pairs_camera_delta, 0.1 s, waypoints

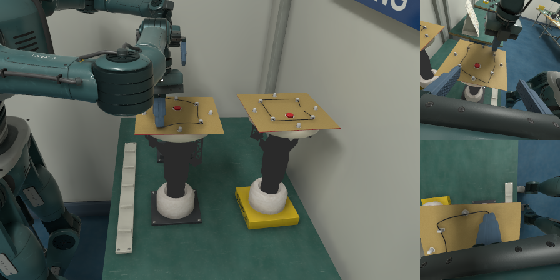R -123 -46 895, -2 93 38, -95 11 -30, 0. L -136 -228 1039, 9 85 -51, -99 1 -17, 110. Base. Camera 1505, 7 -84 -54

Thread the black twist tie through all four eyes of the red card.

R: position x=-4 y=-1 z=+5 rotation rx=+1.7 ry=+1.7 rz=+1.8 grip=+1 | L: position x=+0 y=-1 z=+0 rotation rx=+0.5 ry=+0.1 rz=+0.2 | base forward=+0 left=+0 turn_left=+0.0
